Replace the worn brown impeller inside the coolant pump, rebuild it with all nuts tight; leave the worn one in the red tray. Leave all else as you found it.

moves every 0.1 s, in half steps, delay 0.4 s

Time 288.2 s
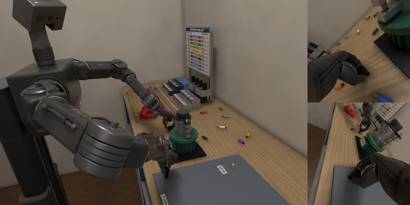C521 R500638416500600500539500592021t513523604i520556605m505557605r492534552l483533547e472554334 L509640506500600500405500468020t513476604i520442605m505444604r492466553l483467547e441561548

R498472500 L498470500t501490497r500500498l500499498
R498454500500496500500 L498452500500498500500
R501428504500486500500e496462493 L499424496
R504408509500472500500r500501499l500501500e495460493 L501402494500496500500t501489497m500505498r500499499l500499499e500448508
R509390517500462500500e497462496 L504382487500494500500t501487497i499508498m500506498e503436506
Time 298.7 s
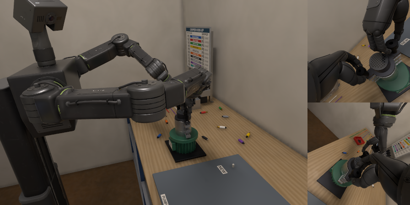C521 R528594451501600499464502593024t513522604i521559606m505558605r492534555l483533550e491546372 L521594478499600499404498473022t512479605i520443606m505444605r492466556l482467550e453525531

R496496501500638498500r500500498e477416437 L498498500500640500500t504477492i499512497m500509497r500500498l501500498
R496496501504636499500r500500498l501500498e478396472 L498496500498638498500r500500498
R496498499506630499500t502522492r500500498l500500498e484406499 L500496500497632496500t505479493i498513496m499510497r500500498l500500498e486572542
R496498499506628501500e493444518 L500496498497630496500r500500498l500500498
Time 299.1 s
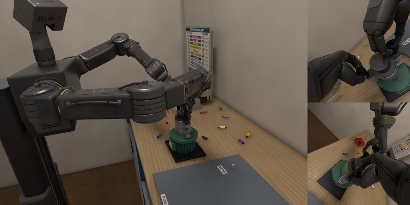C521 R527594451500600499479501598020t512524604i520557605m505557604r492534553l482533548e491546372 L521594478499600500401499487020t511477604i520444605m505444604r492466553l482467548e453524530

R496498501504634499500r499500498l500500498 L500498498495634497500
R498498500504642499500 L498498498496642499500t503478492r500500498l500500498
R500496500502646498500t504520493i497491497e510478594 L497498496496646499500t502479492m500508497
R500496500501618496500t502510497i499496499m500495498 L495496497496618499500t500490498i499506499m500504499l500500499
